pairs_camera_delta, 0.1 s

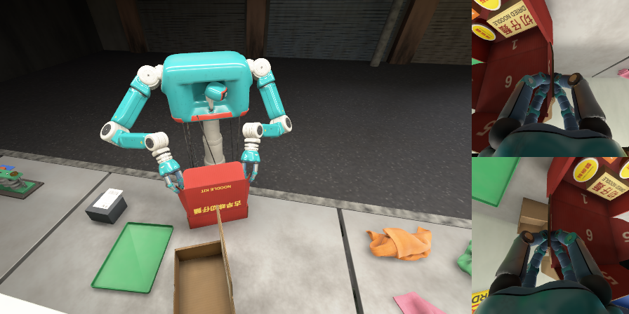R -231 133 850, 39 92 7, 89 -36 -29, 3, tips 0 -9 123, 6 0 123, 0 8 122, -8 0 123. L 55 98 905, -8 100 0, 79 6 61, 4, tips 0 10 123, 6 0 122, 0 -8 124, -8 0 123. Base. Camera 1619, -1 -78 -62

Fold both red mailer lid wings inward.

R: position x=+14 y=-4 z=+6 rotation rx=+0.2 ry=+12.4 rz=+8.5 grip=-3 thumb thumb_x=+0 thumb_y=+15 thumb_z=-9 index index_x=-20 index_y=-1 index_z=-13 middle middle_x=+0 middle_y=-16 middle_z=-10 ring ring_x=+18 ring_y=-1 ring_z=-11 | L: position x=-15 y=+0 z=+2 rotation rx=-1.0 ry=-12.0 rz=-8.9 grip=-4 thumb thumb_x=+0 thumb_y=-14 thumb_z=-8 index index_x=-17 index_y=+0 index_z=-11 middle middle_x=+0 middle_y=+21 middle_z=-13 ring ring_x=+20 ring_y=+0 ring_z=-13 | base forward=+0 left=+0 turn_left=+0.0
